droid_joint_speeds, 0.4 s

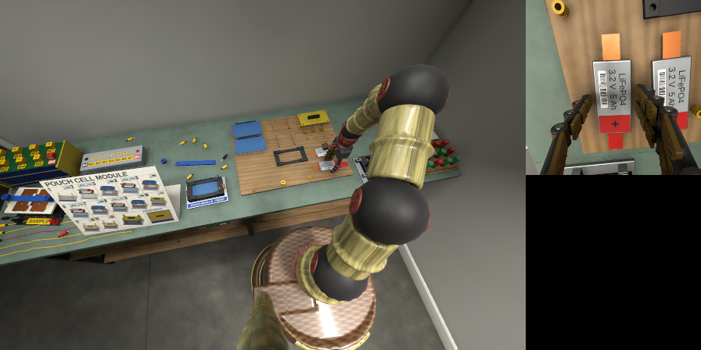R joints 24 25 39 89 1 26 64, 525 -218 36, 0 0 -100, 100 2 0, 66. Torso joints 272. Camera 41 182 943, 45 -4 -89, -9 -100 0

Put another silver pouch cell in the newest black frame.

[0.00, 0.01, 0.00, -0.01, 0.00, 0.01, 0.00, 0.61, 0.000]
